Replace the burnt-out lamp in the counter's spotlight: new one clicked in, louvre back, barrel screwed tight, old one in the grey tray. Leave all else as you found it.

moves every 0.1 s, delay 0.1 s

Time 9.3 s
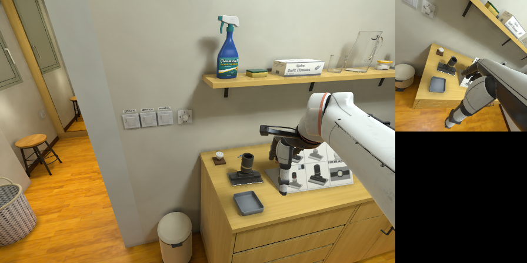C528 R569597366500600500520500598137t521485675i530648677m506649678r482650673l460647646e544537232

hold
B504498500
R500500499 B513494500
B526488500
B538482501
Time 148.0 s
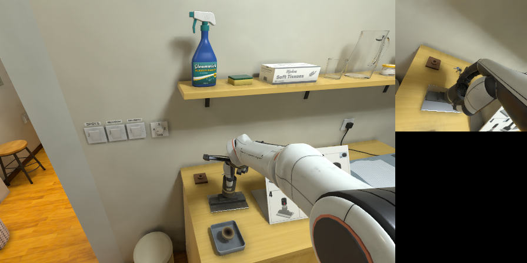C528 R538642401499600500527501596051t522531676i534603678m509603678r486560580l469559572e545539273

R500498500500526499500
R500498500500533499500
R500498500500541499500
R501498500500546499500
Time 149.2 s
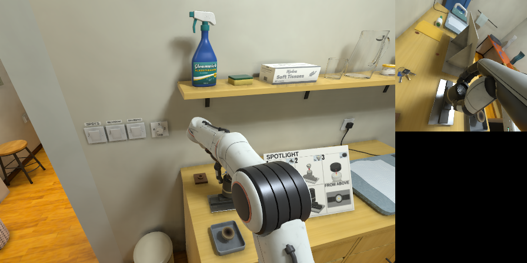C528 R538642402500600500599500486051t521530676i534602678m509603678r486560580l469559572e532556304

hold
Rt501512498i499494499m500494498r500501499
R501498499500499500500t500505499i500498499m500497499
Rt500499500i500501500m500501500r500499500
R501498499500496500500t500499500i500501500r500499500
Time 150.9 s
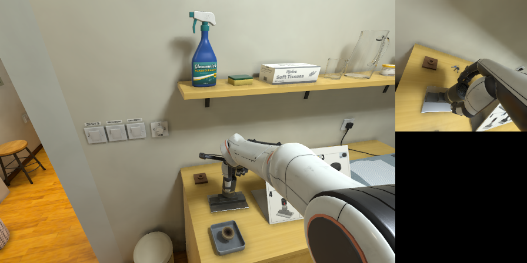C528 R537642401501600499515501599067t521522676i534610678m509610678r486557592l470554583e545539273

R502499498501480501500
R502499499501481501500l500501501
R502499499500482501500
R501500499500482501500
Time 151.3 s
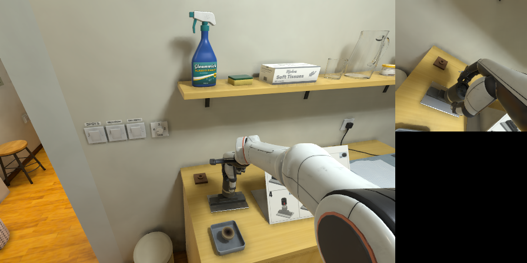C528 R538642401502600500490500599067t521522676i534610678m509610678r486557594l469555584e547539273

R501500498500481502500
R500499498500485502500t500505500i500495500m500494500
Rt500511500i500489500m500489500
R501500499500503501500t500512500i500488500m500488500
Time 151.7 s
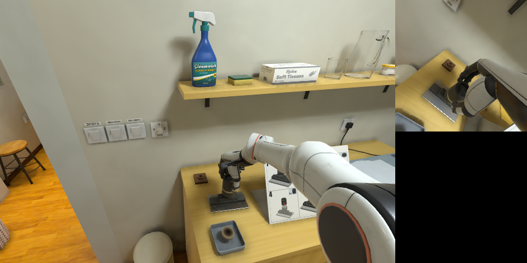C528 R537642401501600500470500595058t521527676i534606678m509605678r486557594l469555584e549539275

R501500499500512501500t500509500i500495500m500499499
R500500498500517500500t500501500i499500500m500498499
R500500498500519500500t501507499i499497499m500495498r500500497l501500498
R500500499500519500500t502511498i499493499m500490498r500500496l501501496
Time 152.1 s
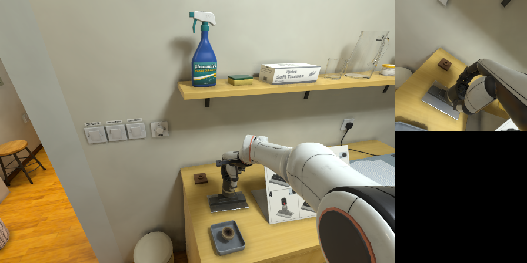C528 R538642401499600500492500600053t521530677i534603678m509604678r486557593l470555584e547539273

R500500499500519499500t502513497i499492498r500500496
R500499499500520499500t501515497i499491498m499489497r500500496l501501496
R500499499500521499500r500500496l501501497
R500499499500522499500r500500496l501501497
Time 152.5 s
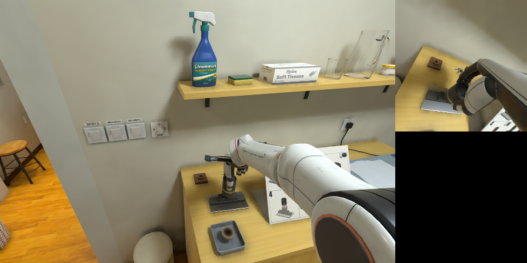C528 R537642401499600500522500598051t521530676i534602678m509603678r486557588l470557579e545539272

R500499499500521499500i499492499m500490498r500501496l500501497
R501499499500519499500
R501499499500512499500r499501496l500501497
hold
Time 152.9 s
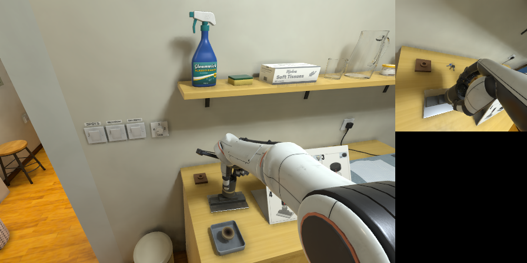C528 R538642401499600500547500588051t520530676i534601678m509603678r486558583l470558575e543539275

Rr499501497l500501497
hold
R501499498500501500500t502517497i499492498m500490497r500502498
R501499498500507500500i499491498
R501499499500512500500t502518497r500502499
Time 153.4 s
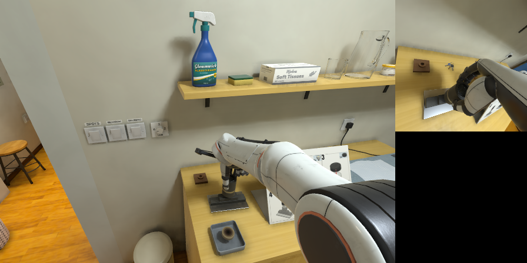C528 R538642401500600500548500587051t521530676i534601678m509603678r486560580l469559573e543540275

R500499499500514500500
R500499499500515500500
R501499499500515500500
R501499499500515500500
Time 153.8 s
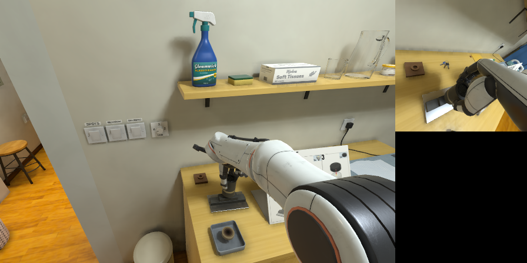C528 R537642402500600500566500575051t519530676i535601678m509603678r486561580l469559572e541541279

R501499499500515500500t505518497m499489497
R501499498499513499500
R501499498499508499500
hold
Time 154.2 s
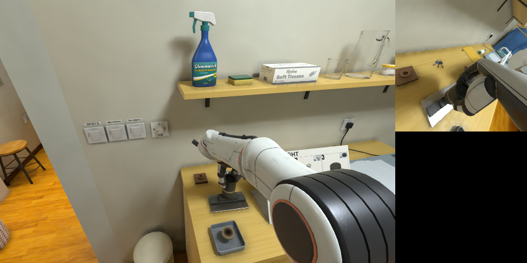C528 R538642402500600500579500561051t518530676i535601678m509603678r486561580l469559572e539543283

R501499498500500500500t507518497
hold
hold
hold
